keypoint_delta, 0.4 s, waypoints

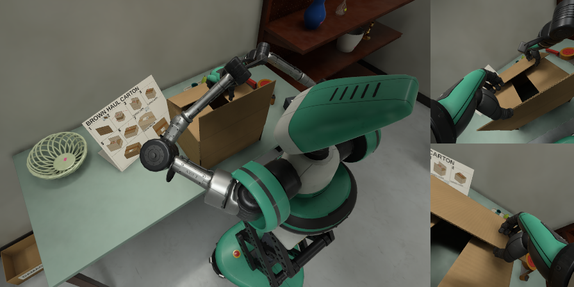R 88 772 951, -14 99 -5, -58 -4 81, 38, tips 15 18 124, 21 70 125, 5 72 123, -12 72 121, -27 73 109. L 39 631 718, 7 99 14, 51 9 -86, 56, tips 15 -8 125, 21 -81 126, 4 -77 125, -13 -74 122, -28 -75 109. Base. Camera 1104, 0 80 60, 100 -1 0

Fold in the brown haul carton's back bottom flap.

R478537531519490474527507462t501510499i500498499m499503502r499499501l499500500 L510501489494497525505500486t500490499i500510499m500506499r500502500l500501500 B500500500
